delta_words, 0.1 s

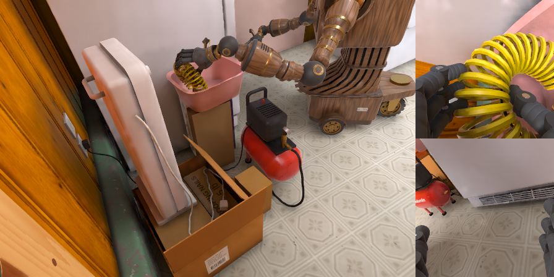R 214 799 1845, -53 24 -81, -72 39 58, 126, tips 0 -75 145, 23 74 147, 0 74 147, -23 74 147. L -167 487 1028, -84 42 34, 51 83 24, 46, tips 0 33 145, 23 -29 146, 0 -31 147, -23 -26 146. Camera 1099, -8 66 75, 99 13 0

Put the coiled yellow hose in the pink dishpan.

R right 0 L left 3 down 15 near 2 tipaway 0 close 15t500476492i500512497m500514497r500512497
